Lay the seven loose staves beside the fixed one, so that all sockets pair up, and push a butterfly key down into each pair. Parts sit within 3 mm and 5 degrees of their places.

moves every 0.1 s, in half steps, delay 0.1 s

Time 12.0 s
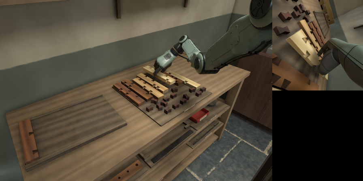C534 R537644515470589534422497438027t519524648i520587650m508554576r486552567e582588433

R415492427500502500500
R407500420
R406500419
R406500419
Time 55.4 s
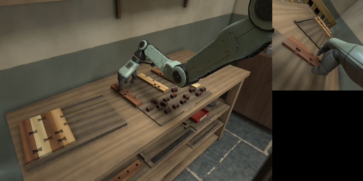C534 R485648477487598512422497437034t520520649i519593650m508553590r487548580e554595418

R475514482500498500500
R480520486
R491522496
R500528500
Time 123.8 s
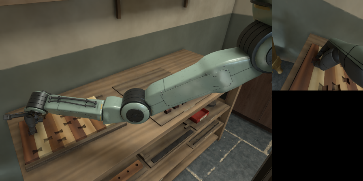C534 R381650390475596490451496587000t520543649i521571651m508553578r487551569e500596366

Ri500501500
hold
Rt500499500i500501500
Ri500502500
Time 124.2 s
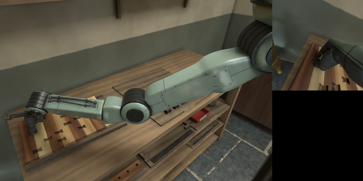C534 R381650390475596490451496587002t519542649i521572651m508553578r487551569e500596366

Rt500495500i499505500m500500501r500500501
Ri499504499m500501504r500499505
Rm500501505r500499506
Ri500500499m500501505r500499507
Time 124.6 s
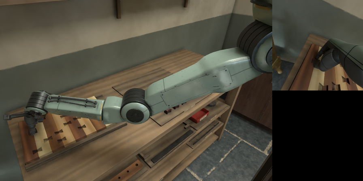C534 R381650390475596490450496587008t519538649i521576651m508553579r487550570e500596366

Ri500499500m500497506r500499506
Rm500498505
Rm500499505r500499503
hold
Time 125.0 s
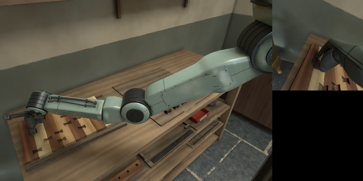C534 R381650390475596490450496587008t519537649i521576650m508552587r487549578e500596366

Rr500500501
R501496502
R501488502
R504486495
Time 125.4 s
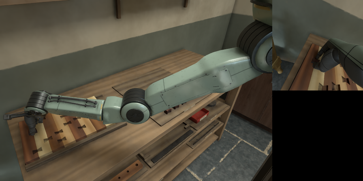C534 R381650390475596490450496587008t519537649i521576650m508552589r487548580e500596366

R509490488
R515496482
R516500479
R511506484
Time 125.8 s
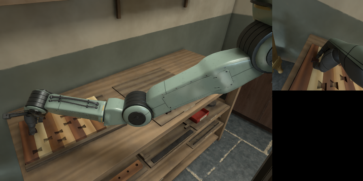C534 R383647388475596490451496587008t519537649i521576650m508552589r487548580e502599365

R503508494
R502508499
hold
hold
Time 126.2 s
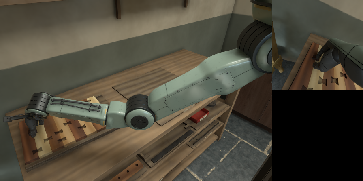C534 R384648386474596491451495587008t519537649i521575650m508552589r487548580e503601364

R500496500
R504484502
R519468509502500499500
R540462516
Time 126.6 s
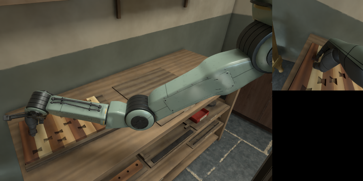C534 R385646386475596491451495587008t519537649i521576650m508552589r487548580e504602364

R562476522501498497500
R577492529501498495500
R586500535503498494500
R595500539503498494500
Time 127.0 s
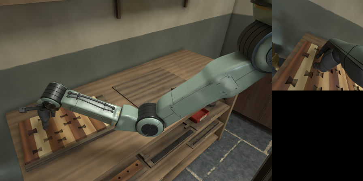C534 R400641392477597492450495586008t519537649i521576650m508552589r487548580e512612366

R606500542503498494500
R613500545503498494500
R614502544503498494500
R614502544503498494500
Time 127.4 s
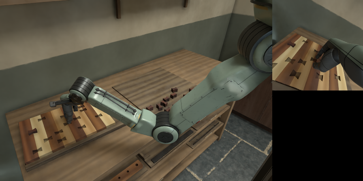C534 R424641401480598494448495585008t519537649i521576650m508552589r487548580e528625369

R613500545504498491500
R613500545504498491500
R614500544503498494500
R615500546505498492500
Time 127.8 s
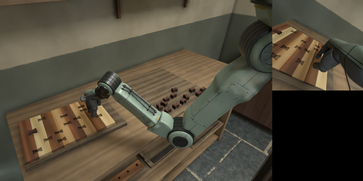C534 R449641411485599497446495584008t519537649i521576650m508552589r487548580e545634371

R615500546504498491500
R614500544502500492500
R613502545503500494500
R613502545505498492500
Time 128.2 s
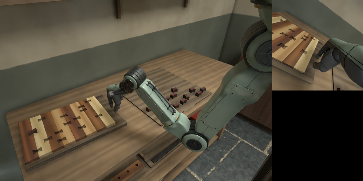C534 R475641421489599499445495584008t519537649i521576650m508552589r487548580e561640371

R614500544505498492500
R614500544505498492500
R614502544505498492500
R612504543505498492500
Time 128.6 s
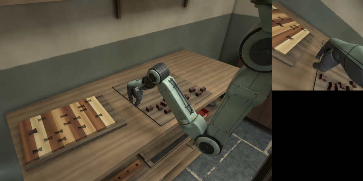C534 R500641430493600502443494582008t519537649i521576650m508552589r487548580e575643368

R597508538503500494500
R558518524501500495500
R523524512
R508522505
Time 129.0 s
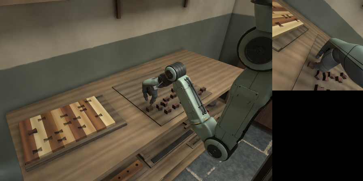C534 R518644437496600504443495582008t519537649i521576650m508552589r487548580e584643363

R506520503
R505512501
R503506501
R501502502
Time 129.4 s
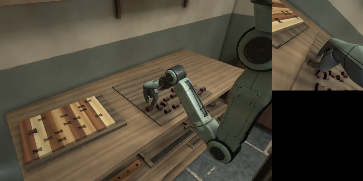C534 R519648438497600504442495582008t519537649i521576650m508552589r487548580e586643361

hold
hold
R501512497
R501526495
R501530497
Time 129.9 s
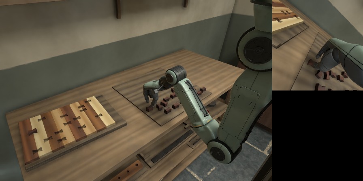C534 R519649438497600504443495582008t519537649i521576650m508552589r487548580e586643360

R500524500
R500516500
R500510500t500502500i500498500
Rt500505500i500495500
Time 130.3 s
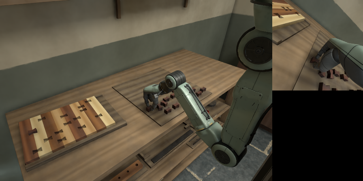C534 R519654437497600504443495582008t519537649i521576650m508552589r487548580e589643357

Rt500505500i501495500
Rt500505500i501495500
Rt500505500i501495500
Rt500503499i500497499r500500499
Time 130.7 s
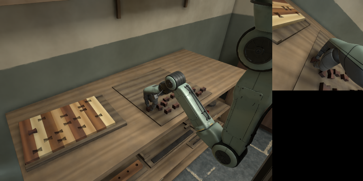C534 R519655437497600504443495582002t519541649i521572650m508552589r487548580e589643357

R500498500t500504498i500496498m500500497r500500497
R500486500t501507498i501494498m500499496r500500496
R500470500i501493499
R496450498m500500496r500500496
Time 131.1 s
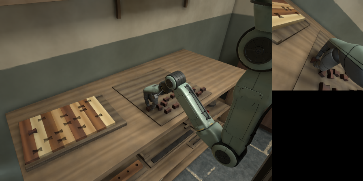C534 R519653437497600504443495582001t519542649i521570650m508552587r487548577e589643357

R489440493i501493498m500500496
R461452477t501507498r500501497
R430472460500502500500t501508498i501492498m500500497r500501497
R415486450i501492498m500501497
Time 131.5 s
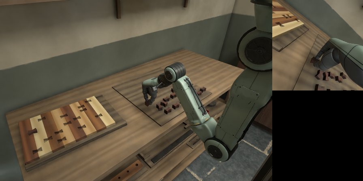C534 R515642435497600504443495582000t519542649i522570651m508552583r487549573e583643364

R410494446r500501498
R406500444500502500500m500501497r500501498
R400500441
R396500438
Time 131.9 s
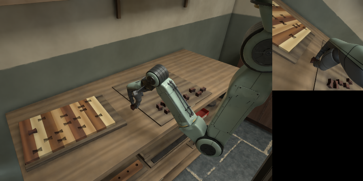C534 R495641423498600505444494583000t519542649i521570651m508553579r487550571e573642367

R393502438498502501500
R393500438
R396500438
R396500438498500501500
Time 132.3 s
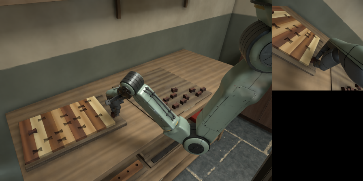C534 R471641409498600505446495584001t519542649i521570651m508553578r487550570e558639367

R393500438498502501500
R394500439
R396500438
R396498438499502503500
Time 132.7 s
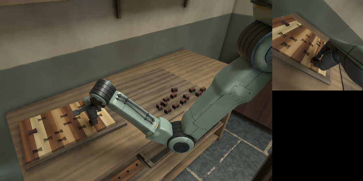C534 R448641395499600505447495584001t519542649i521570651m508553578r487550570e540633364

R394498439
R395500441
R402502444
R408500447499502503500
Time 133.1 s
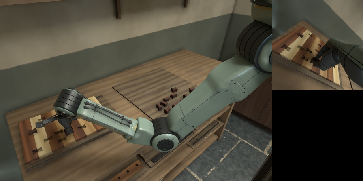C534 R424641381498600505448495585000t519542649i521570651m508553578r487550570e523621358

R419500453
R427500459
R436504466
R456512477
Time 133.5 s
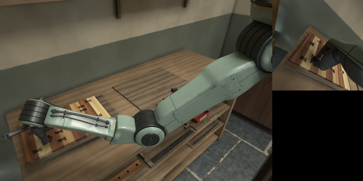C534 R405641369498600505449495586000t519542649i521570651m508553578r487550570e508607352

R478518490
R487518498
R490516499
R495512499500502500500
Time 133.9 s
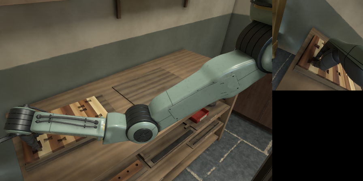C534 R398644365498600505448495586000t519542649i521570651m508553578r487550570e504601350

R496506498
R497500499
hold
R501500502
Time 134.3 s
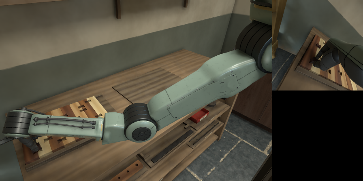C534 R397646365498600505449495586000t519542649i521570651m508553578r487550570e503599349

hold
hold
hold
hold
R501504502503500505500
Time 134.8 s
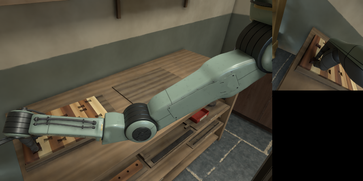C534 R397646365498600505449495586000t519542649i521570651m508553578r487550570e503600350

R501506502505500509500
R500508500
R500508500501500502500
R500508500
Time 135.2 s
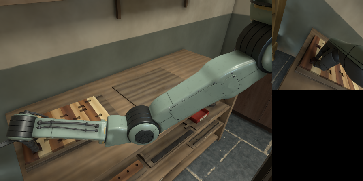C534 R397647365494600507449491586000t519542649i521570651m508553578r487550570e505602349

R500506500
R500506500
R500508500
hold
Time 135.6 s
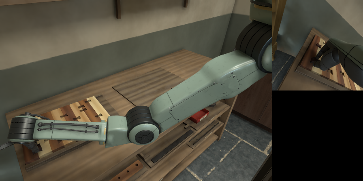C534 R397649365494600507450491586000t519542649i521570651m508553578r487550570e505602349

hold
hold
Rt502506498i501494498
Rt500502499i500498499
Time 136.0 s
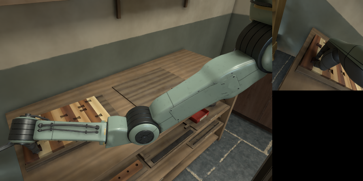C534 R397650365494600507450491586001t519542649i521570651m508553578r487550570e505602349

Rt500499500i500501500
hold
Rt500499500i500501500
Rt500499500i500501500
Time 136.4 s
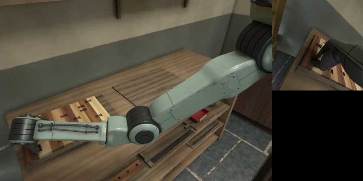C534 R397650365494600507450491586003t519540649i521571651m508553578r487550570e505602349

Rt500497500i499503500
Rt500495500i499506500m500500502r500499503
Rt500496500i499505500m500498505r500499506
Rt500499500m500497506r500499507
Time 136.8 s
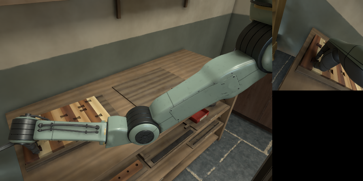C534 R397650365494600507450491586007t519538649i521574651m508553578r487550570e505602349

Ri500500499m500498505r500499506
Rm500499504r500499504
hold
Rm500500503r500500502
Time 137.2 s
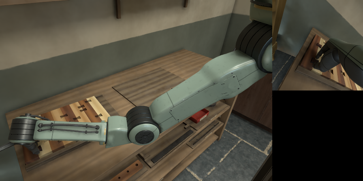C534 R397650365494600507450491586008t519536649i521576650m508550585r487548578e505602349

hold
Rm499501502
hold
Rm500501501
R500494500m500501501
R502488499m500501501
R507486491
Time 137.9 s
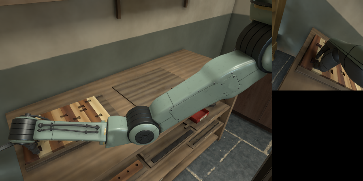C534 R397649365494600507450491586008t519536649i521576650m508551589r487549580e505602349

R513492483
R516498479
R515504482
R508508490
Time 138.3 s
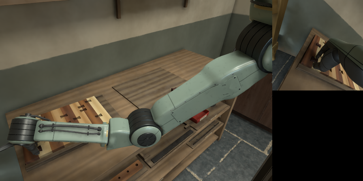C534 R399647362494600507450491586008t519536649i521576650m508552589r487549580e507604348

R501508497
hold
R500502500
hold
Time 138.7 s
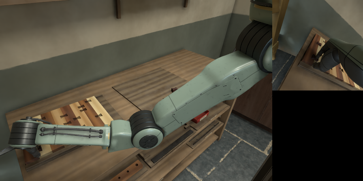C534 R400648361494600507450491586008t519536649i521576650m508552589r487549580e507605347

Ri500500501
hold
R500494500
R504482502
R520468514498500501500
R541464527
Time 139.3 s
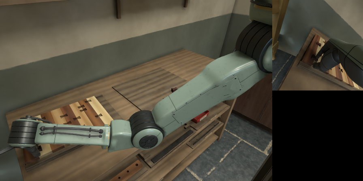C534 R401647361494600507450491586008t519536649i521576651m508552589r487549580e507605347

R561478536498498504500i500500499
R571492542498498504500
R576502546497498502500
R582502552497498502500
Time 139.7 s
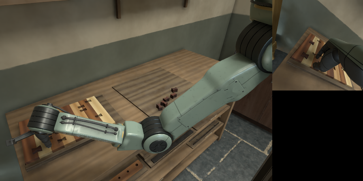C534 R413641368491599505449491586008t519536649i521575650m508552589r487549580e518617352

R591502556496498505500
R598502560496498505500
R608502564496496505500
R611502567495496503500
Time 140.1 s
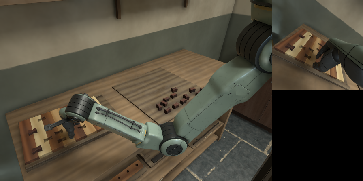C534 R432642380487599502448491585008t519536649i521576650m508552589r487549580e535630359

R612502568495498503500
R613500570496498505500
R613502570496498505500
R612502568495498503500
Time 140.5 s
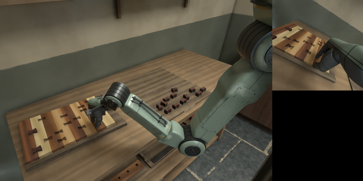C534 R457641395482598498446492584008t519537649i521576650m508552589r487549580e556639364

R609502566495498503500
R599500562496498505500
R592500557498498504500
R587502553497498502500
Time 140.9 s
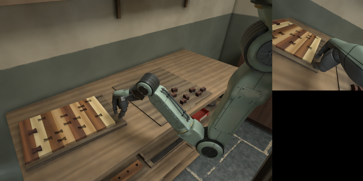C534 R481641409478597493444493583008t519537649i521576650m508552589r487549580e575643365

R580502548497498502500
R576502546498498504500
R575502544
R573500541498500501500
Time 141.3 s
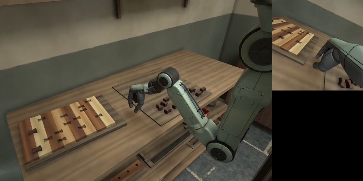C534 R499642420475596490443494582008t519537649i521576650m508552589r487549580e586643361

R572500539497500502500
R571500537497500502500
R572502536497498502500
R574502535
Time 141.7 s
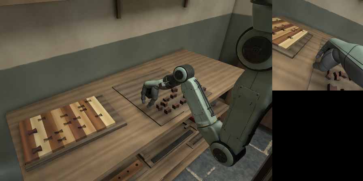C534 R515642429473595488442494582008t519537649i521576650m508552589r487549580e588643357

R573500533498500501500
R573500533498500504500
R578500533497500502500
R579502532497500502500
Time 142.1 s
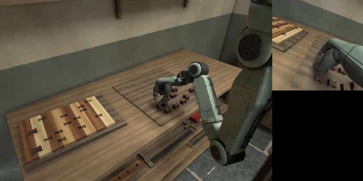C534 R532642437470594486442494581008t519537649i521576650m508552589r487549580e587643357

R581502531497500502500
R587502533497502502500
R586506531497502502500
R560516523
